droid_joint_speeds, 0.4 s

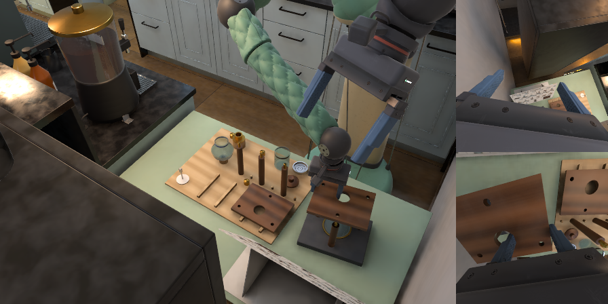R joints 85 4 -113 77 -91 66 -118, 784 183 186, 0 0 -100, 21 -98 0, 67. L joints 124 -12 134 51 71 62 123, 1131 299 772, 56 -20 -81, -40 -91 -6, 110. Torso joints 900. Camera 1534 449 1164, -53 -46 -72, -60 80 -7

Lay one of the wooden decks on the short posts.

[-0.04, -0.02, -0.01, -0.05, -0.02, -0.02, -0.02, 0.48, 0.00, 0.00, 0.00, 0.00, 0.00, 0.00, 0.00, 0.00, 0.000]
